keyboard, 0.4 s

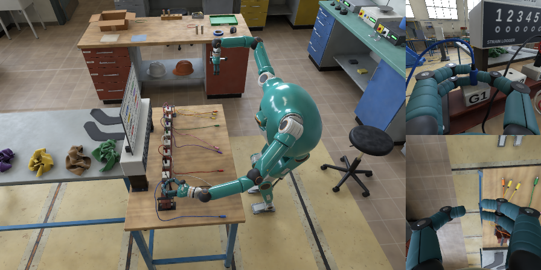R 87 1042 1725, -1 100 0, 7 0 -100, 24, tips 0 -21 129, 12 20 130, -12 20 131. L -226 1171 800, -96 0 28, 28 8 96, 7, tips 0 13 129, 12 -12 130, -12 -11 130. Base. Camera 1300, -1 70 71, 100 1 0

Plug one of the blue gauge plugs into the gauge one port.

R> x1 L> d1 r9 w2 z6 thumb 0 18 9 index 0 -16 7 middle 0 -15 6
